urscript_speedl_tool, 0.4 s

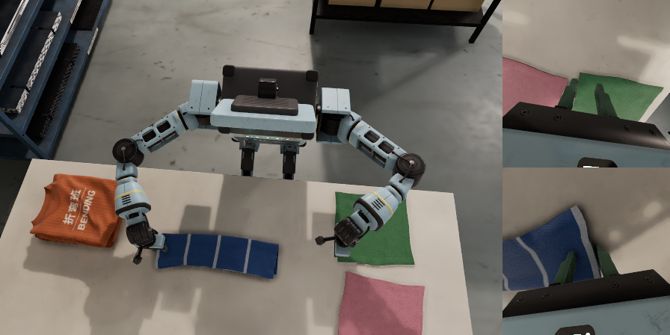R -415 1576 442, 12 99 -1, -99 12 10, 40. L 280 1458 407, -1 100 1, 10 -1 99, 34. Base. Camera 2418, -2 89 46, 100 3 0

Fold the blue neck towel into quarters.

speedl(in_tool([-0.001, 0.000, 0.018, 0.00, 0.00, 0.00]), a=5) # right
rq_move(163) # right
speedl(in_tool([0.000, 0.000, 0.000, 0.00, 0.00, 0.00]), a=5) # left
rq_move(177) # left
set_base([0.000, 0.000, 0.000])
